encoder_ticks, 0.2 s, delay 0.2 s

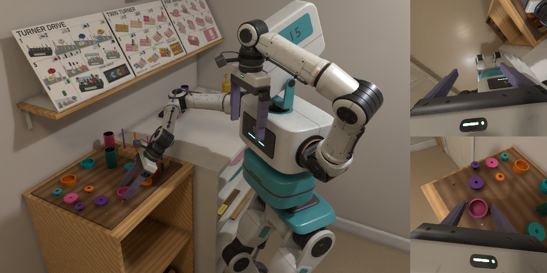R joints 82 52 -92 113 43 -71 -104, 578 -235 38, 64 -7 -76, -10 -100 0, 76. L joints 162 29 -108 91 -27 110 -117, 275 133 425, 0 0 -100, 0 -100 0, 128. Torso joints 317. Base. Camera 755 893 876, -37 -80 -48, -91 42 0
2975,2637,1001,3337,2533,1236,869,76,3893,2379,823,3082,1738,3294,717,128,317,0,0,2048

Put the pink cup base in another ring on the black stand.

2971,2636,999,3333,2529,1241,869,47,3893,2379,822,3082,1738,3294,717,128,317,0,0,2048
